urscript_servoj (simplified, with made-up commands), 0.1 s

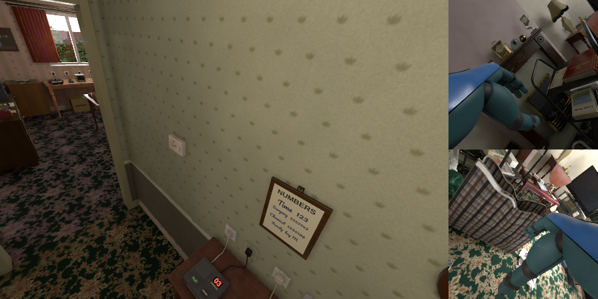R joints -56 13 -4 130 3 -39 11, 211 -301 753, 0 -4 -100, 98 -19 0, 96, tips 15 -12 123, 21 106 124, 4 106 125. L joints 19 26 -17 121 -1 -69 34, 619 174 1035, 50 0 -86, -86 0 -50, 49, tips 15 -15 124, 21 -79 126, 4 -79 125. Torso joints 673. Base. Camera -1676 -1699 1914, 34 80 -50, 93 -35 9
right: servoj([-0.9742, 0.2276, -0.0664, 2.2699, 0.0497, -0.6723, 0.1960])
right: rq_move(0)
right: set_thumb([0.015, -0.012, 0.123])
right: set_index([0.021, 0.106, 0.124])
right: set_middle([0.004, 0.106, 0.125])
left: servoj([0.3271, 0.4529, -0.3002, 2.1055, -0.0261, -1.2050, 0.5907])
left: rq_move(124)
left: set_thumb([0.015, -0.015, 0.124])
left: set_index([0.021, -0.079, 0.126])
left: set_middle([0.004, -0.079, 0.125])
set_torso([0.673])
set_base([0.000, 0.000, 0.0000])

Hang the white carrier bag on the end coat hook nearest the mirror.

right: servoj([-0.9759, 0.2292, -0.0657, 2.2697, 0.0514, -0.6700, 0.1963])
left: servoj([0.3263, 0.4525, -0.3009, 2.1092, -0.0274, -1.2072, 0.5908])
set_base([0.052, 0.015, -0.0370])
